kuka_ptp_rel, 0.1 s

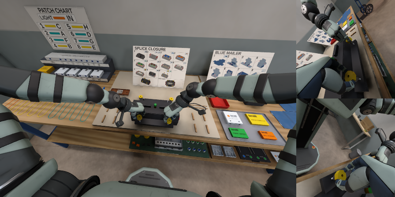R joints 136 24 31 110 2 -47 -105, 399 -76 115, -1 0 -100, -44 90 0, 13, tips 13 22 104, 12 57 105, 6 37 53, -9 36 47. L joints 145 35 33 132 15 -3 -61, 402 85 118, 1 0 -100, -50 87 -1, 12, tips 13 -23 104, 13 -58 105, 5 -38 53, -8 -36 47. Torso joints 674. Base. Head 6 49. Camera 132 8 585, 65 7 -75, 10 -99 0

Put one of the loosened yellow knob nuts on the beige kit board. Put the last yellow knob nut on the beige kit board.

R: PTP_REL {A1 0.49, A2 0.29, A3 0.04, A4 0.23, A5 0.10, A6 0.17, A7 0.40}
R: GRIP(0.0)
L: PTP_REL {A1 0.50, A2 0.14, A3 0.02, A4 -0.09, A5 0.15, A6 -0.55, A7 0.14}
L: GRIP(0.0)
